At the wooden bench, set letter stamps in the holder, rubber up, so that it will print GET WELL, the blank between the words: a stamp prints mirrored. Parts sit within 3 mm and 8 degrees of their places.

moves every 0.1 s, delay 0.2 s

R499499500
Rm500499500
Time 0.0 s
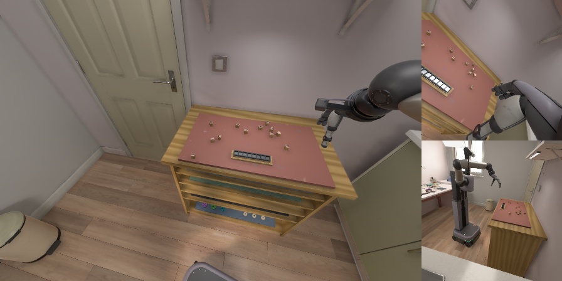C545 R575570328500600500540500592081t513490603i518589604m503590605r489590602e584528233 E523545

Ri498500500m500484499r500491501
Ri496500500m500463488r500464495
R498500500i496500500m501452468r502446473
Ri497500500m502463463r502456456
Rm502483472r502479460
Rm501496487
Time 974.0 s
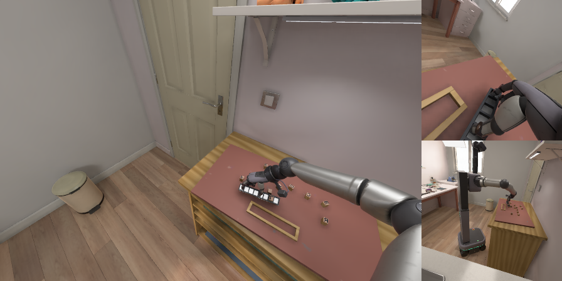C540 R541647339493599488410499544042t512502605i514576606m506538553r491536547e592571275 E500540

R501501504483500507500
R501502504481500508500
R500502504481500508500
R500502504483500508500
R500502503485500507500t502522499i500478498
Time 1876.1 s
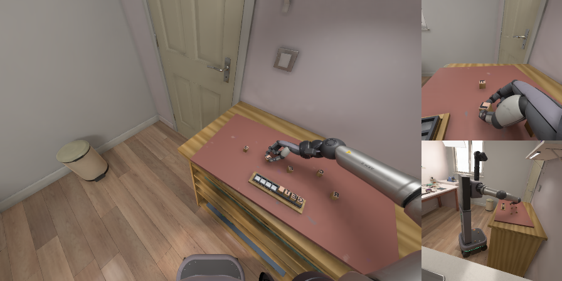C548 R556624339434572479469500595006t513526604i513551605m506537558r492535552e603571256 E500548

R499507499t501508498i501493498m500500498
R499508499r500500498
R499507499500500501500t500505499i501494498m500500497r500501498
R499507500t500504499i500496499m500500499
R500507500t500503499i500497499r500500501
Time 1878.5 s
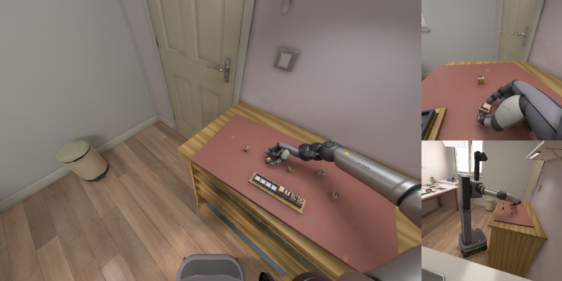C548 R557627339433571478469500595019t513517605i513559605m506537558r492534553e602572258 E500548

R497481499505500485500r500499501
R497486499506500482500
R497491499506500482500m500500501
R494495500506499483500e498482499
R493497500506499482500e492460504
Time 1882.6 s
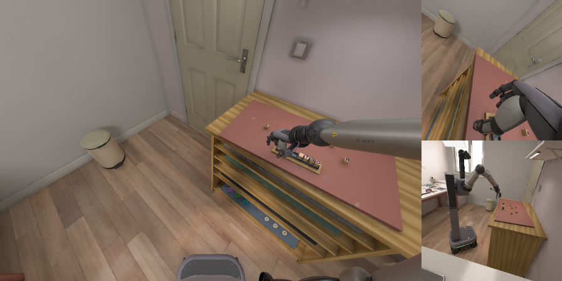C548 R557611339500600500469500595033t512508605i513571605m506537562r492533555e579523261 E500548

B471527500
B478520500
B486512500
B494505500
hold
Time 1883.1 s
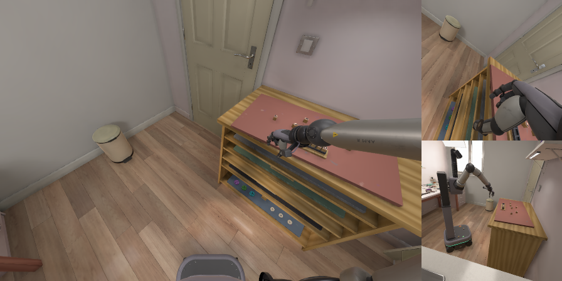C548 R557611339500600500469500595033t512508605i513571605m506537562r492533555e578523260 E500548

hold
hold
hold
hold
hold
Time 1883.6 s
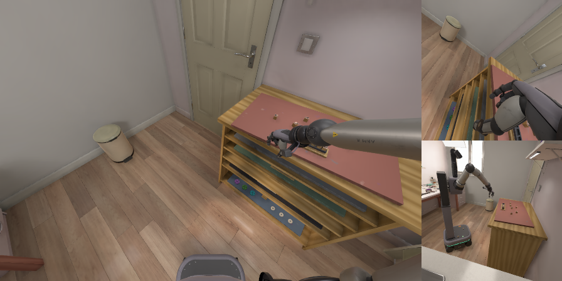C548 R557611339500600500469500595033t512508605i513571605m506537562r492533555e577523258 E500548

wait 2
R499502500e500503500
R499508500e500509500
R499515500e500516500
R499522500e501522500
R499528499e501526502
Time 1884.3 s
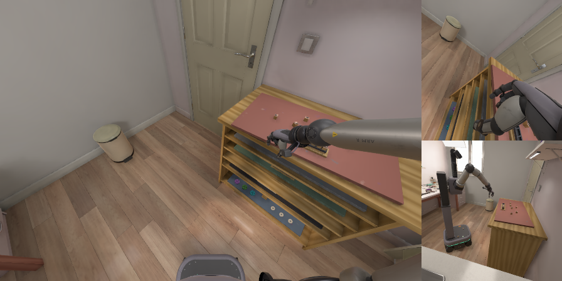C548 R557611339500600500469500595033t512508605i513571605m506537562r492533555e577523259 E500548

R499530499e501527503
R499529499e500526502
R499527500e500526501
R499524500e500526499
R499524500e500527499
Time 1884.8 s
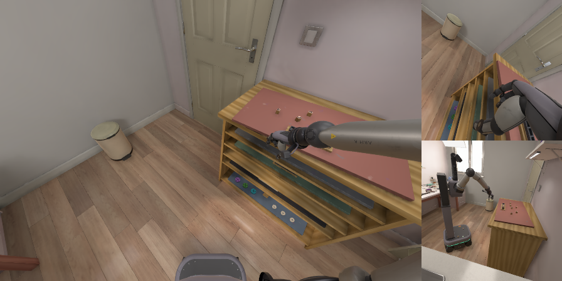C548 R557613339500600500469500595033t512508605i513571605m506537562r492533555e577524259 E500548

R499525500e500527499
R499526500e500527500
R499526500e501527500
R499526500e501527500
R499526500e501527500
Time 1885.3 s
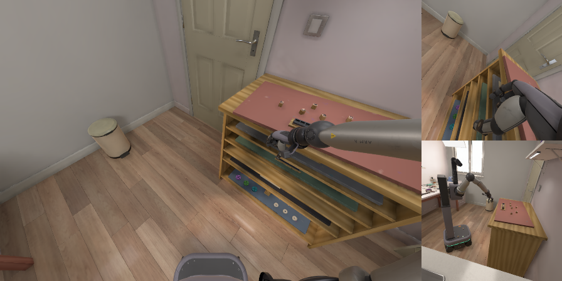C548 R556612339500600500469500595033t512508605i513571605m506537562r492533555e577523259 E500548

R499526499e500527500
R499526499e500527499
R499527499e500527500
R499526500e500527500
R500523500e500526498
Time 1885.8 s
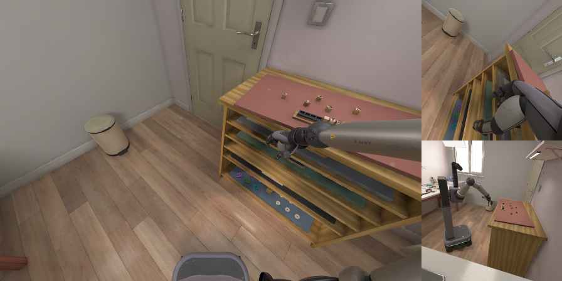C548 R556613339500600500469500595033t512508605i513571605m506537562r492533555e577524260 E500548

R500518500e501525496
R499512500e501518496
Re501510498
hold
hold
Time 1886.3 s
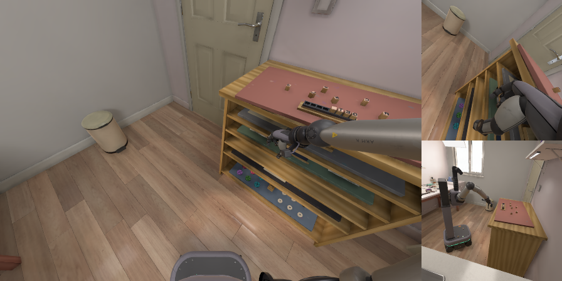C548 R557611339500600500469500595033t512508605i513571605m506537562r492533555e577523259 E500548

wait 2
R498502499500498499500
R496505499499496498500
R493510498498492496500
R489515498496488495500
R486520497495484494500
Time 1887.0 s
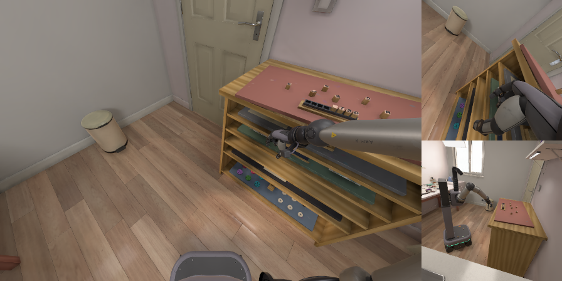C548 R556612339501600499467501594033t512508605i513571605m506537562r492533555e577523259 E500548

R483525496495480493500e501512521
R481529494495475491500e500514524
R478533492494471491500e500518527
R475537490494468491500
R474540488493465492500
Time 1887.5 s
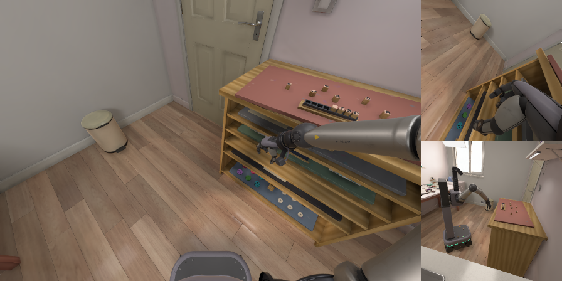C548 R550622337512599494443512581033t512508605i513571605m506537562r492533555e577528266 E500548

R472542486494462493500
R471543484494459495500
R471545482495457497500
R471546480496455499500
R471546479497455501500
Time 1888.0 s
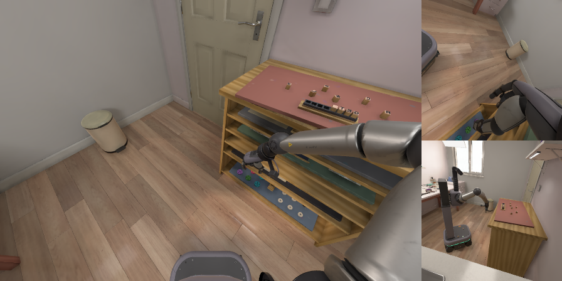C548 R539639332526596495411526539033t512508605i513571605m506537562r492533555e578539279 E500548

R472545478498454504500e504551520
R472544476499455506500e506556515
R475544475500455508500e507559510
R478543474501457510500e505558506
R480542473502458512500
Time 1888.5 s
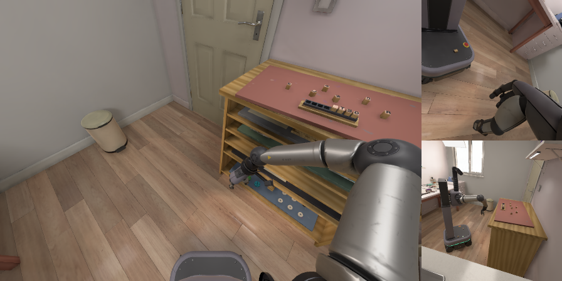C548 R527658323522597508406523475033t512508605i513571605m506537562r492533555e579559289 E500548

R484541472502461514500e505558495
R487539471503463515500e507558489
R492539471503465515500e508557483
R496538470503468515500e506551481
R500536469503470515500e505547478
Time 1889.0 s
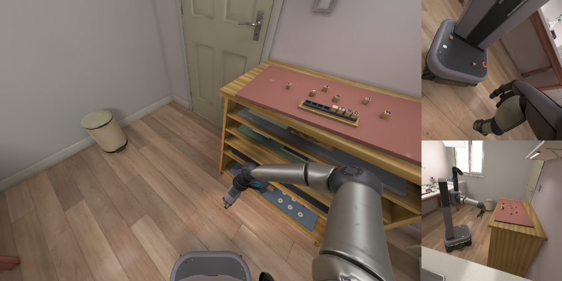C548 R519676312495598517433509426033t512508605i513571605m506537562r492533555e581583290 E500548

R504535468503473514500e505543475
R508533468503475514500e506539472
R510531467502477513500e505535471
R513529467502479512500e505531470
R515527466501481511500e505526470
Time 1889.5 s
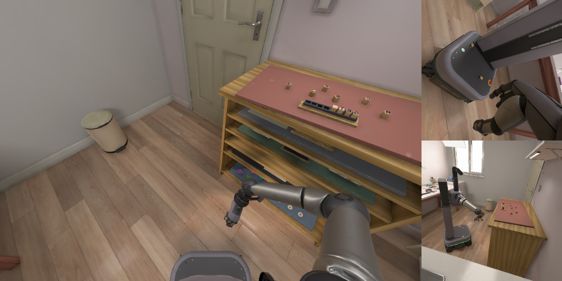C548 R519691299468594513468502405033t512508605i513571605m506537562r492533555e583603280 E500548

R517524467501483511500e505522471
R518521468501485510500e505518473
R518518470500487509500e505515475
R516516472500489507500e504512478
R515513475499490506500e503510480
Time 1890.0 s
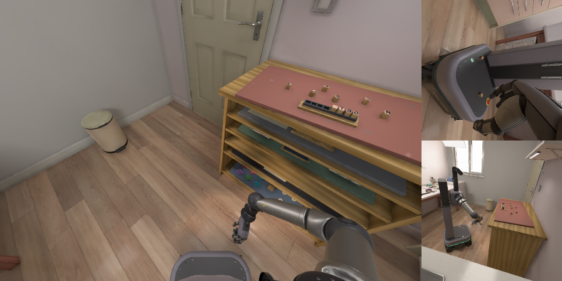C548 R525702285451587504493501400033t512508605i513571605m506537562r492533555e585614268 E500548

R513511478499492505500e502508483
R511508482499494504500e502505486
R508506486500495503500e502503490
R505503491e501502494
hold
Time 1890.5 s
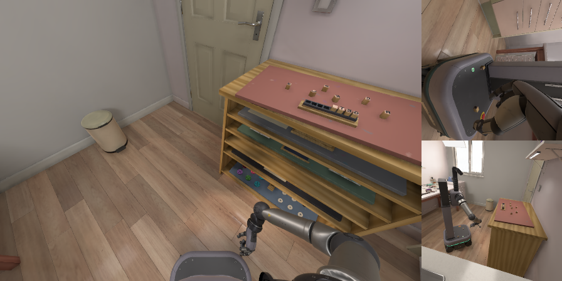C548 R531706275444582497506500400033t512508605i513571605m506537562r492533555e586618260 E500548

hold
hold
R494503496
R487507492t501505500i500495500
R478512486t501500500i499500500
R471517481t500504500i500495500
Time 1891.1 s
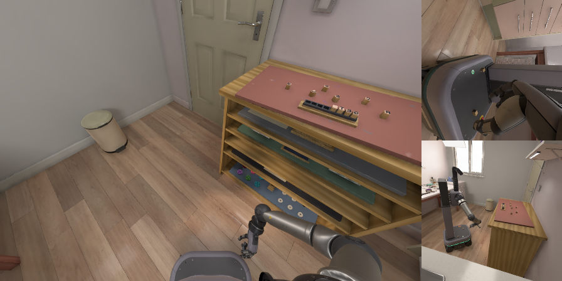C548 R531707273443582496508500400033t512508605i513571605m506537562r492533555e586619259 E500548

R464521476500501500500t500499500i500501500
R459524473i500501500
R455526470t500498500
R453527469e469526493
R453527469500501500500e467526492
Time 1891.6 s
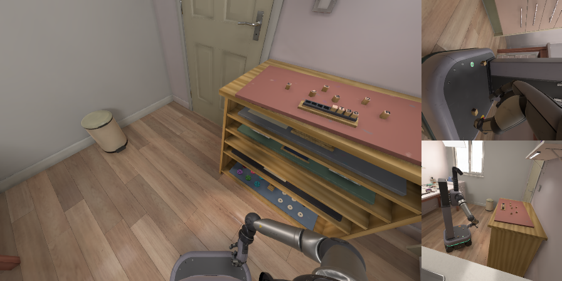C548 R519715265443582496507500400030t513510605i513568605m506537562r492533555e580625258 E500548

R454526470e466525491
R458524473
R463521476
R471516481
R479512485
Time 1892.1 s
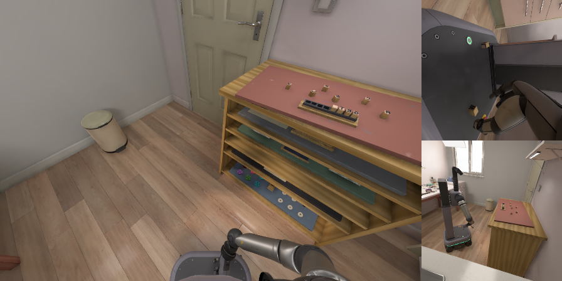C548 R500726253442582496507500400031t513509605i513569605m506537562r492533555e567636256 E500548

R487507492
hold
hold
hold
hold
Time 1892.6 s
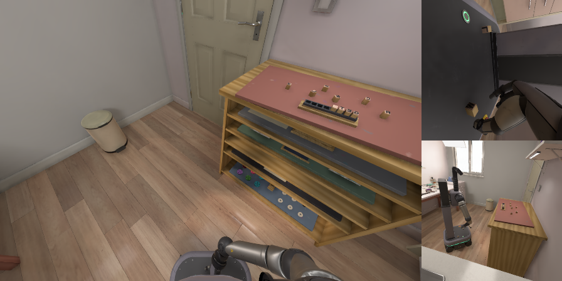C548 R491731247443582496506500400031t513509605i513569605m506537562r492533555e559640254 E500548

hold
hold
R501500500
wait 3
R497507500t500504500i500496500
R495514500t500512500i500488500
R493519500t500512500i500488500
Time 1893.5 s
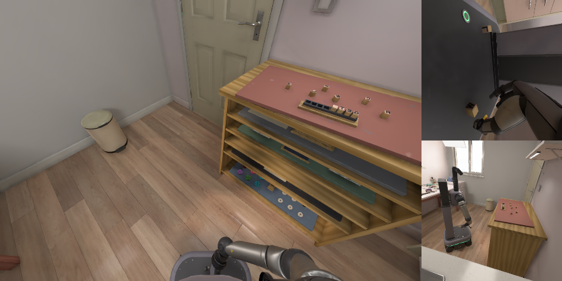C548 R491731247443582496506500400031t513509605i513569605m506537562r492533555e559640254 E500548

R492519499t500511500i500488500
R493516499t500504500i500498500
R495512499t500505499i501494499m500500499
Rt500502500i500496500m500500501
R499503500t500504500i500495500
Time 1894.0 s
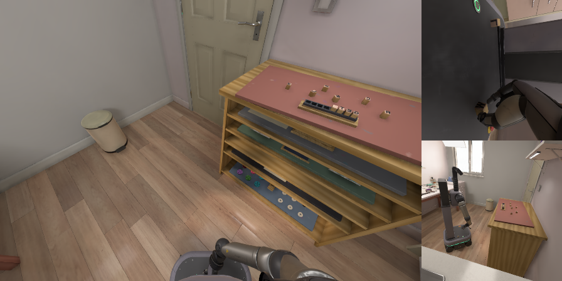C548 R489738247442582496506500400012t513522605i513556606m506537562r492533555e551642254 E500548

Rt500504500
Rt500504499i500496499m499500500
Rt500508497i501492497m500500498r500501498
Rt501510497i502489496m500500497r500500497
Rt501510497
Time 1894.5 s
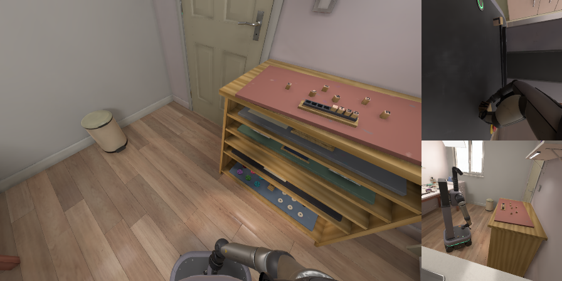C548 R488740247443582496506500400006t513526605i513552605m505537563r492533555e548643254 E500548

Rt501510497m500500497r500500498
Rr500500498
Rm500500497r500500498
R500498500t501510497r500500498
R501494501
R503489501m500500497r500501498
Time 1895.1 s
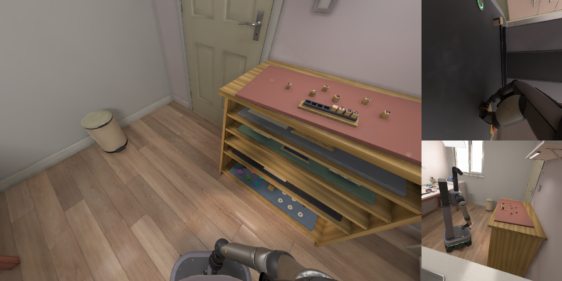C548 R488740247443582496506500400005t513527604i513550605m505537558r492534551e548643254 E500548

R505483501
R506479500
R507475500m500500498r500501498
R507474500
R506475500
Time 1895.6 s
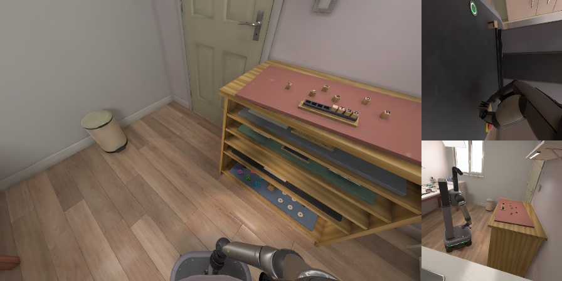C548 R490735247443582497506500400005t513527604i513550605m506537555r492535549e555641254 E500548

R505478500
R504483500e514494498
R503488500
hold
hold
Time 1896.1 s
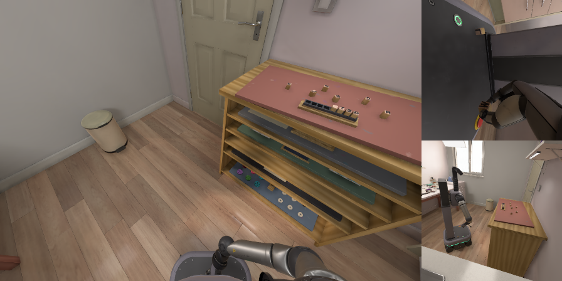C548 R492725247443582496507500400005t513527604i513550605m506537553r492535547e564637255 E500548

hold
hold
R506497506
R514493512
R525487521
R534483528
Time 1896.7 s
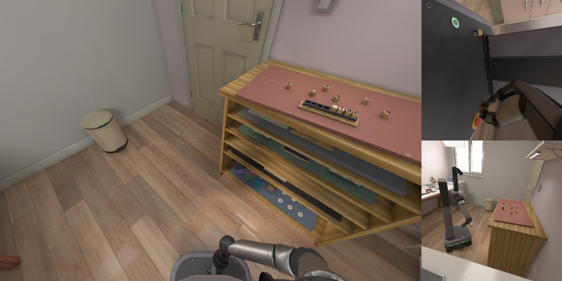C548 R493723248443582496506500400005t513527604i513550605m506537553r492535547e566637255 E500548

R542479535
R547476540
R551473543
R553472545e527474506
R554472545e524475505
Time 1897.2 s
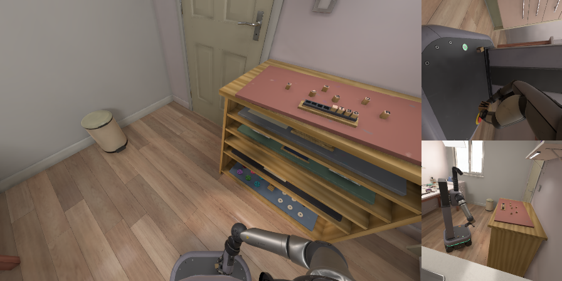C548 R507716259443582496506500400005t513527604i513550605m506537553r492535547e576629258 E500548

R552473544e520477505
R548475540t502510497m500501499r500501500e516480506
R542478536
R533483528
R525487521
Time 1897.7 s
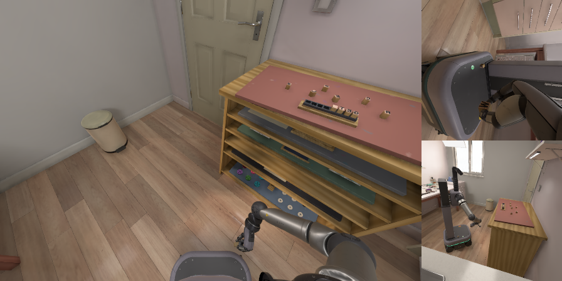C548 R530705278443582496506500400005t513527604i513550605m506537553r492536547e586619260 E500548

R515492512
hold
hold
hold
hold
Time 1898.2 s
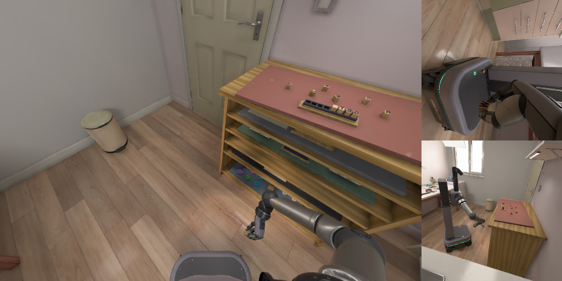C548 R540700286442582496506500400005t514527604i513550605m506538552r492536547e588615262 E500548

hold
R498499502500500499500
R496497505500498498500
R494494509500496497500
R492491513500493495500e493497516
R490488517501491493500e490495523
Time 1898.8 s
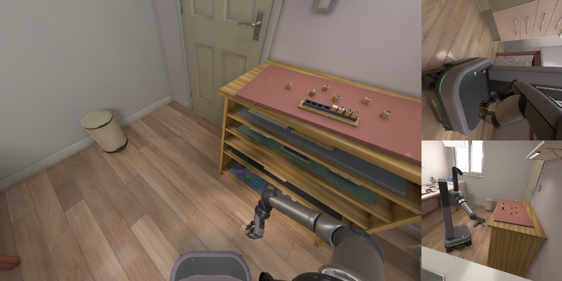C548 R539699287444582496508500400005t514527604i513550605m506538552r492536547e588615263 E500548

R488484522502488491500e487492528
R487480526502486489500e484489532
R486477530503483487500e480486537
R487473534504481485500e477481541
R489468537506478483500e474475543
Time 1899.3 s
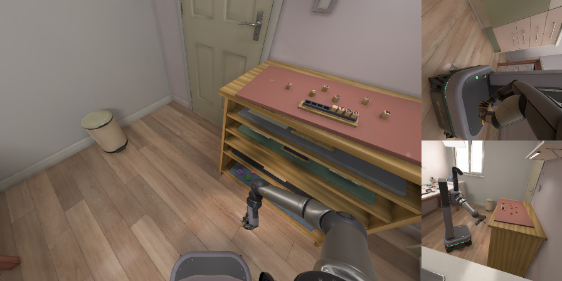C548 R535694295455588489523500403005t514527604i513550605m506538552r492536547e583613272 E500548

R492463540509475481500e472468544
R496457543512473479500e472460542
R502453545515472477500e473452538
R507448545518472477500e475446533
R513444545520473478500e482441524
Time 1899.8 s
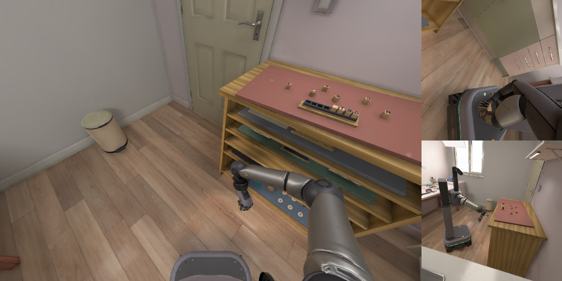C548 R533680312483598489555500416005t514527604i513550605m506538552r492536547e573602290 E500548

R518440544521475480500e486438517
R522438541521478482500
R525437537520481485500e498436500
R527438532519485487500e501439494
R527439527518488489500e503442489
